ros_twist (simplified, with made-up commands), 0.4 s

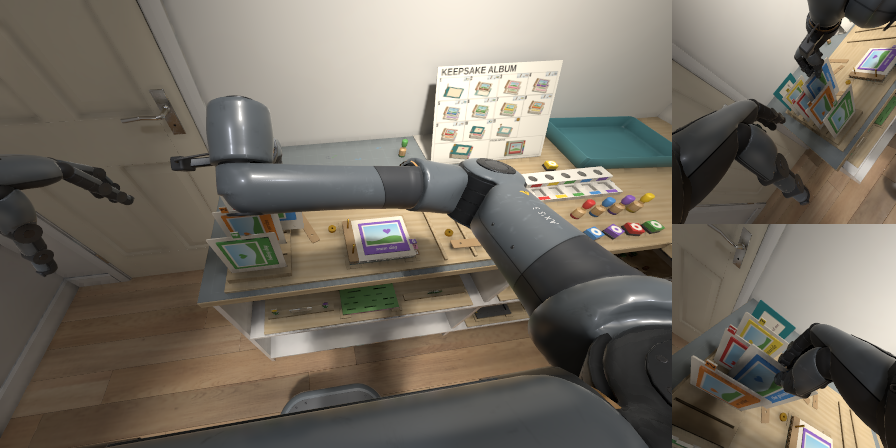R 524 82 217, 6 0 -100, 100 -1 6, 0, tips 17 39 122, 24 54 124, 6 54 124, -14 42 57. L 373 295 307, 0 0 -100, -94 34 0, 96, tips 17 13 122, 29 -106 123, 6 -107 125, -18 -107 121. Base. Head -8 52. Camera 125 -9 573, 61 -9 -79, -14 -99 0

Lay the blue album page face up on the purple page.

right_twist: {linear: {x: 0.009, y: -0.208, z: 0.038}, angular: {x: 0.09, y: 0.07, z: -0.09}}
right_gripper: {position: 0.000}
right_thumb: {thumb_x: 0.000, thumb_y: 0.000, thumb_z: 0.000}
right_index: {index_x: 0.000, index_y: 0.000, index_z: 0.000}
right_middle: {middle_x: 0.000, middle_y: 0.000, middle_z: 0.000}
right_ring: {ring_x: 0.000, ring_y: 0.000, ring_z: 0.000}
left_twist: {linear: {x: 0.000, y: 0.000, z: 0.000}, angular: {x: 0.00, y: 0.00, z: 0.00}}
left_gripper: {position: 0.096}
left_thumb: {thumb_x: 0.000, thumb_y: 0.000, thumb_z: 0.000}
left_index: {index_x: 0.000, index_y: 0.000, index_z: 0.000}
left_middle: {middle_x: 0.000, middle_y: 0.000, middle_z: 0.000}
left_ring: {ring_x: 0.000, ring_y: 0.000, ring_z: 0.000}
cmd_vel: {linear: {x: 0.000, y: 0.000}, angular: {z: 0.000}}
head: {pan: 0.00, tilt: 0.00}
